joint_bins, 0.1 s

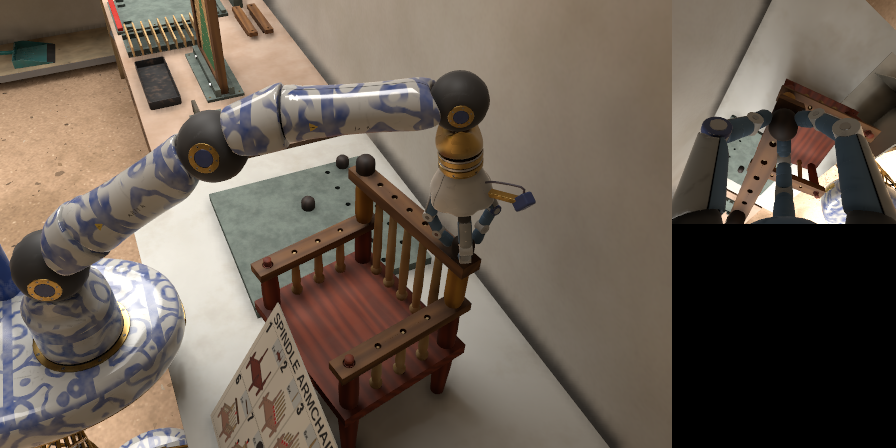R joints 13 48 -21 36 16 89 149, 648 -215 397, 14 -5 -99, -99 -10 -13, 30, tips 0 -24 146, 19 12 145, -20 11 145. Torso joints 590. Base. Camera 228 -773 1064, 26 68 -68, 93 -37 -1

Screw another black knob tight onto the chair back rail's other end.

130 128 132 128 125 127 106 57 128 127 128 129 128 128 127 128 128 128 128 128 128
